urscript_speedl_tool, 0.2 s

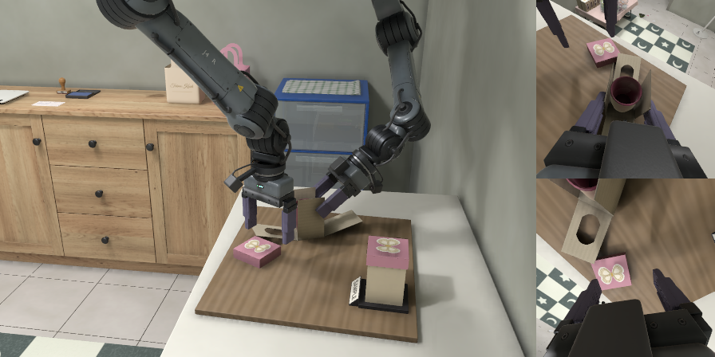R 0 532 1018, 1 100 3, 77 1 -64, 90. L 112 537 1151, -74 64 -21, -27 0 96, 66. Base. Camera 619, 0 38 93, 100 0 0

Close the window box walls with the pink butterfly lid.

speedl(in_tool([-0.005, -0.004, 0.036, -0.04, -0.10, -0.05]), a=5) # right
rq_move(10) # right
speedl(in_tool([0.000, 0.000, 0.000, 0.00, 0.00, 0.00]), a=5) # left
rq_move(76) # left
set_base([0.000, 0.000, 0.00])
